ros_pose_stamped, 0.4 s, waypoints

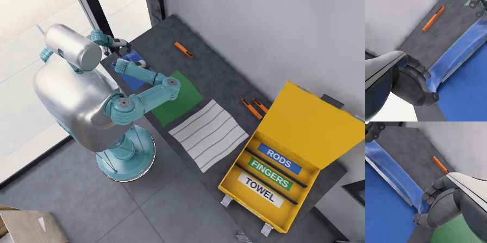R 385 12 59, 0 0 -100, 100 -7 0, 36, tips 15 21 124, 21 72 126, 4 73 125. L 425 205 59, 0 0 -100, -95 30 0, 36, tips 15 -21 125, 21 -73 125, 4 -73 125. Base. Camera -86 -770 1339, 27 28 -92, 64 -77 -4
right_pose: {position: {x: 0.3855, y: 0.0117, z: 0.0595}, orientation: {x: -0.733, y: -0.681, z: -0.002, w: 0.000}}
right_gripper: {position: 0.0360}
right_thumb: {thumb_x: 0.0153, thumb_y: 0.0214, thumb_z: 0.1244}
right_index: {index_x: 0.0211, index_y: 0.0722, index_z: 0.1257}
right_middle: {middle_x: 0.0041, middle_y: 0.0727, middle_z: 0.1248}
left_pose: {position: {x: 0.4249, y: 0.2050, z: 0.0594}, orientation: {x: 0.590, y: -0.807, z: 0.000, w: 0.000}}
left_gripper: {position: 0.0362}
left_thumb: {thumb_x: 0.0154, thumb_y: -0.0214, thumb_z: 0.1245}
left_index: {index_x: 0.0211, index_y: -0.0725, index_z: 0.1251}
left_middle: {middle_x: 0.0042, middle_y: -0.0726, middle_z: 0.1254}
base: {forward: 0.0000, left: 0.0000, turn_left: 0.000}

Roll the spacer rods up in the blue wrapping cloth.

right_pose: {position: {x: 0.3854, y: 0.0116, z: 0.0645}, orientation: {x: -0.733, y: -0.680, z: 0.001, w: -0.004}}
right_gripper: {position: 0.0359}
right_thumb: {thumb_x: 0.0152, thumb_y: 0.0216, thumb_z: 0.1244}
right_index: {index_x: 0.0212, index_y: 0.0718, index_z: 0.1255}
right_middle: {middle_x: 0.0042, middle_y: 0.0733, middle_z: 0.1248}
left_pose: {position: {x: 0.4249, y: 0.2050, z: 0.0644}, orientation: {x: 0.591, y: -0.807, z: -0.001, w: 0.002}}
left_gripper: {position: 0.0365}
left_thumb: {thumb_x: 0.0154, thumb_y: -0.0215, thumb_z: 0.1245}
left_index: {index_x: 0.0212, index_y: -0.0724, index_z: 0.1251}
left_middle: {middle_x: 0.0041, middle_y: -0.0735, middle_z: 0.1251}
base: {forward: -0.0002, left: 0.0000, turn_left: 0.000}
